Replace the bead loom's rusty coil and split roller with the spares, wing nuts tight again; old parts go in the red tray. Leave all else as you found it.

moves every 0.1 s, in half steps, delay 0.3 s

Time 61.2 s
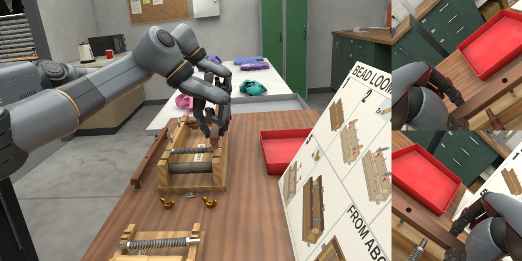C520 R503563412500600500599500488005t517532623i525561625m506544566r487541558e423535344 L512563483501600500401501512004t517469623i525440625m506456565r487459557e426549544

R523502493 L525502494
R547508488 L548508486
R564526482500498500500 L563524484
R567544482 L567542482
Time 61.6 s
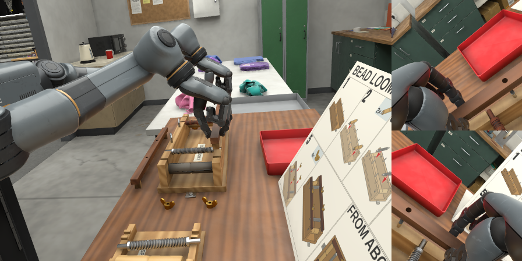C520 R504563411500600500599500488005t517532623i525561625m506544564r487542557e423535345 L513563482501600500401501512005t517469623i525440625m506455564r487458557e427549544

R550562486e509520517 L553560485
R533572492e504524509 L534572490e506520482
R519570495 L517568494
R509558496 L510556499
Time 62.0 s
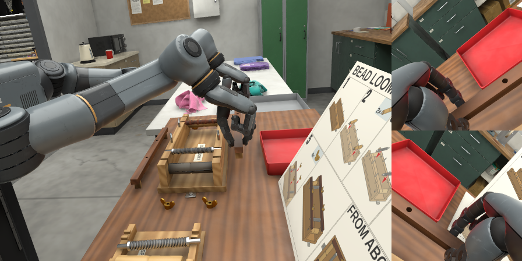C520 R517570408499600500599501489005t517532623i525561625m506545564r487542557e426537349 L527570479500600500401500512005t517469623i525440625m506455564r487458557e433551535

R504542498 L504542498
R500530500t501509497i499490497r500501500 L500528500t501490498i499509497r500499500
R500512500t501503499i500497499r500501500 L499514502t501497499i500503499r500499500
Rt500499500i500501500r500499500 Lt500501500i500499500r500501500
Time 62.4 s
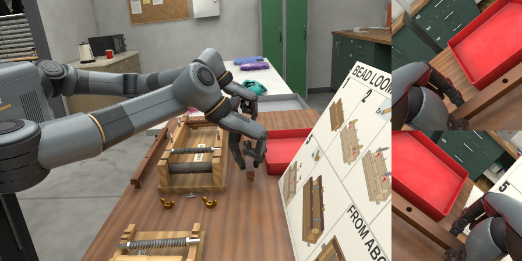C520 R521585407500600500599500489005t517532623i525561625m506545564r487542557e426544351 L531585478500600500401500512005t517469623i525440625m506455564r487458557e434556532

Rt500499500i500501500r500499500 Lt500501500i500499500r500501500
R500502500t500498500i500502500 Lt500502500i500499500
Rt500498500i500502500 Lt500502500i500498500
Rt500495500i501505500m500500502r500500502 Lt500506500i501493500m500500502r500500502
Rm500499505r500499505 Lt500504500i501494500m500501505r500501505
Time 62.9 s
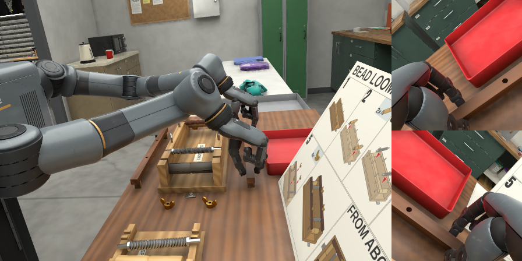C520 R521587407500600500599500489008t517530623i525563625m506545564r487542557e426544352 L531587478501600500401501512007t517471624i525438625m506455564r487458557e433557532

Rm500500506r500499505 Lm500500506r500501505
Rm500500506r500499506 Li500499500m500500506r500501506
Rm500500506r500499505 Lm500500505r500501505
Lm500501504
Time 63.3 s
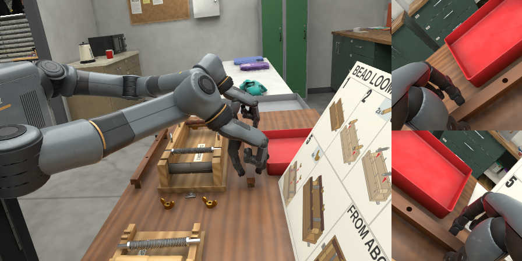C520 R521587407500600500599500489014t517525623i525567625m506544567r487541560e426545352 L531587478501600500401501512015t517476624i525432625m506456567r487459560e433557532

Rr500500502 Lm500500503r500500502
Rm500500501
hold
R498494499t500497500i500503500 L499496497500502500500t500502500i500498500
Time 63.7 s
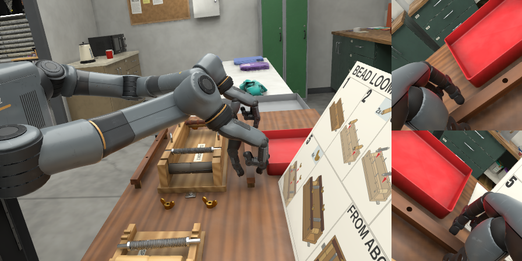C520 R521587407500600500599500489015t517524623i525568625m506544574r487540566e426545352 L531587478501600500401501512015t517476624i525431625m506456574r487460566e433557532

R498470496t500496500i500504500 L494474487502510501500t500503500i500497500
R493444491500498500500 L485450477503520502500t500503500
R483438478500486500500 L479434469505528503500
R470444464500474500500e471472450 L476428462505532503500
R462462450500466500500e458478438 L477424461505532503500
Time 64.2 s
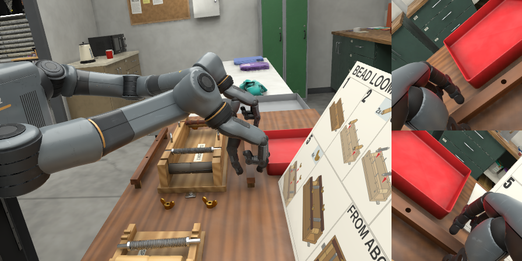C520 R521583406500600500599500489020t517522623i526571625m506544575r487540567e426542350 L530583476500600501401500517019t517478624i526429625m506456575r487460567e434554532

R459478440500464500500e448486434 L477424461505532503500
R455490438502464501500 L474428457504534505500
R453496437502464501500 L470432452504534505500
R453500437501466503500 L464442446505532503500
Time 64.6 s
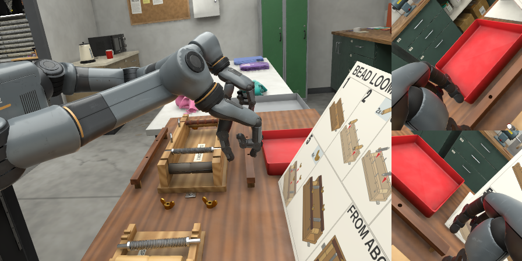C520 R514572398501600499600499509021t517521623i526572625m506544575r487540567e417538338 L525567468499600505408497540020t516479624i526428625m506456575r487460567e438547529

R453502437501466503500 L461458437505532503500
R453502437502464501500 L458480431505532503500
R453502437502464501500 L455498427505532503500
R453504437501464503500 L452510427504532505500
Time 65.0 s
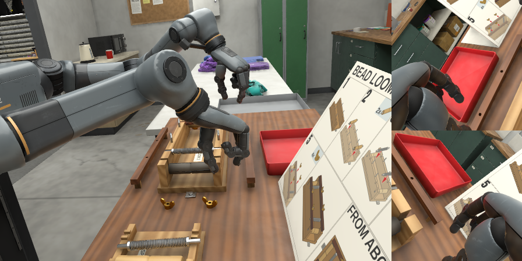C520 R504571384501600499594499535021t517521623i526572625m506544575r487540567e404536326 L518553457498600509422493562020t516479624i526428625m506456575r487460567e442541523

R453504437501464503500 L452516427504532505500
R453504437502464501500 L455522427505534503500e510498467
R453504437502466501500e458482484 L457524428505534503500
R453506437501466503500 L456524430504532505500
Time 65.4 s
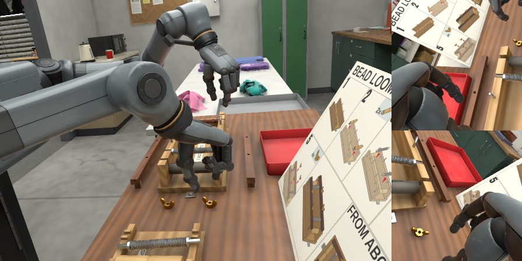C520 R495572372501600500582499557021t517521623i526572625m506544575r487540567e395534321 L509553443498599513437489577020t516479624i526428625m506456575r487460567e444541518

R453506437501464503500 L455528431502532504500
R453506437502464501500 L456528432503532502500
R455506438500466500500 L458526433505530503500
R459506443499470502500 L464522444503526502500
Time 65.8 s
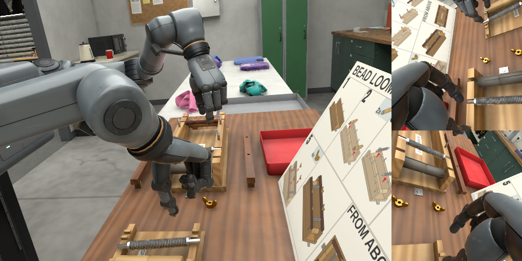C520 R484573357501600500562500579021t517521623i526572625m506544575r487540567e383531316 L498559425500598518462483591020t516479624i526428625m506456575r487460567e446541507

R465504454501474503500 L471518455502520501500
R480502472501484503500 L484510476502510501500
R493502491
hold
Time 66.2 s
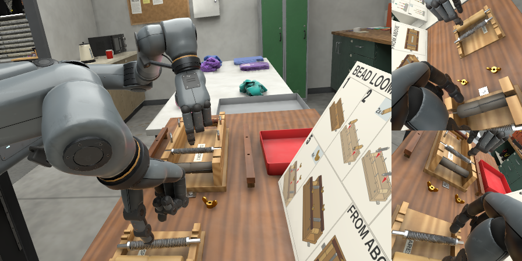C520 R474574344501600500541499591021t517521623i526572625m506544575r487540567e379530315 L490564411502598521483480596020t516479624i526428625m506456575r487460567e447542498

R501500503500500500500 L502500501
R500500500
hold
hold
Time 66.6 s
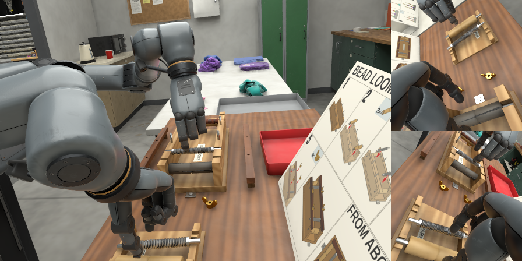C520 R473574342500600500537500593021t517521623i526572625m506544575r487540567e379530315 L488565409502598521485479597020t516479624i526428625m506456575r487460567e447542497

hold
R498518499 L500524500
R498538496 L502550501499502502500
R499548497499500502500 L503562499
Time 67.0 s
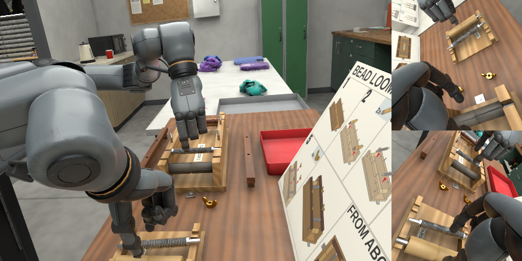C520 R473575341500600501537499593021t517521623i526572625m506544575r487540567e379530315 L489565409502598521485479597020t516479624i526428625m506456575r487460567e447542497

R500544500 L501558498498500499500
R499536502 L499548502
R499524502 L499532502
R499512502 L500516500
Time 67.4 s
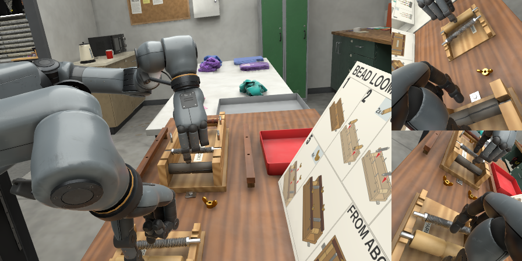C520 R472582341500600500537500593021t517521623i526572625m506544575r487540567e379533315 L489576409502598521486480597020t516479624i526428625m506456575r487460567e446549498

R500504500 L500506500
hold
Rt500503500i500497500 Lt500496500i499504500
Rt500505500i499495500 Lt500494500i499506500
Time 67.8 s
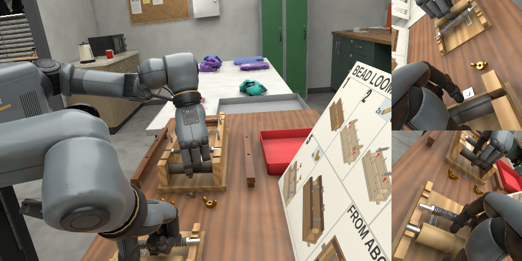C520 R472587341500600500537500593021t517521623i526572625m506544575r487540567e379534315 L489582409503598520486480597020t516479624i526428625m506456575r487460567e445551499

Rt500505500 Li499507500
Rt500504500i499495500 Lt500495500i499507500
Rt500503500i499495500 Lt500496500
Rt500503500i499495500 Lt501498499i500505498
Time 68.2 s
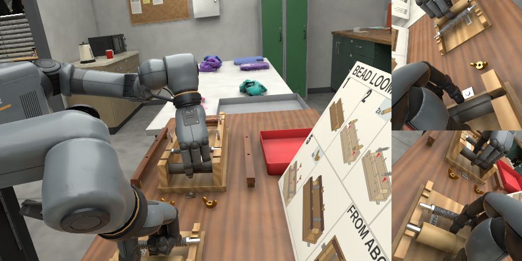C520 R472587341500600500537500593016t517524623i525568625m506544575r487540567e379534315 L489582409503598520486480597014t517475624i525433625m506456575r487460567e445551499

Rt500501500i500500499 Lt501494498i499509497m500500498r500500498
Rt501503499i500494498 Lt501489497i499514495m500500497r500500497
Rt501508498i499489497m500500497r500500497 Lt501488497i499514495m500500497r500500497
Rt501512497i499486496 Lt502487497i499514495m500500497r500500497
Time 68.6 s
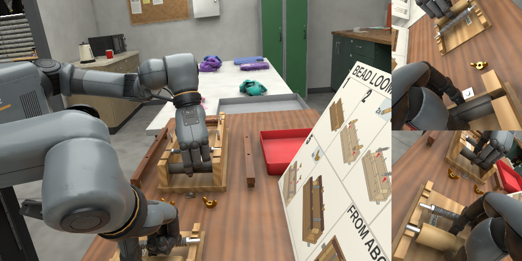C520 R472587341500600500537500593012t517527624i525565626m506544575r487540567e379534315 L489582409503598520486480597011t517473624i525435625m506456575r487460567e445551499

R498498499m500500497r500500497 L499496502m500500497r500500497
R498490499t501512497i499486496m500500497r500500497 L499486502m500500497r500500497
R500478500m500500497r500500497 L500472500t502488497m500500497r500500497
R500466500m500500497r500500497 L500456500
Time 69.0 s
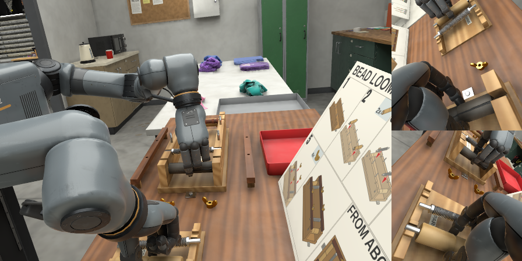C520 R472587341500600500537500593010t516528623i525564625m506544572r487540564e379534315 L489582409503598520486480597009t516472623i525437625m506456571r487460562e445551499

R500462500m500500497r500500497e499478502 L499446502m500500497r500499498
R499460502e502480501 L499444502
R499462502t503512497m500500497r500501498 L499452502m500500497r500499498
R500476500 L500470500
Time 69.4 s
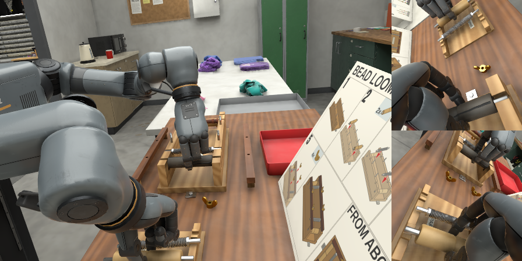C520 R472582341500600500537500593009t515528623i525564625m506544568r487540560e379531315 L489575409503598520486480597009t516472623i525437625m506456567r487460559e446547498

hold
Rt504512497m500501498r500501499 Lm500499499r500499499
hold
R500498504 L503498502
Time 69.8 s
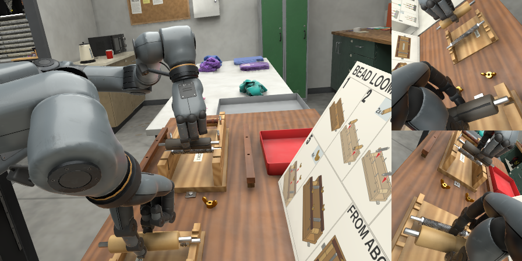C520 R472576341500600500537500593009t515528623i525564625m506544565r487541558e379530315 L489566409503598520486480597009t516472623i525437625m506456564r487459557e447544497

R504488525500502500500 L520488514497492498500
R511478548501502498500 L542480527492482498500
R517472569503502499500 L562486541489474498500
R519468581 L577494550488470497500
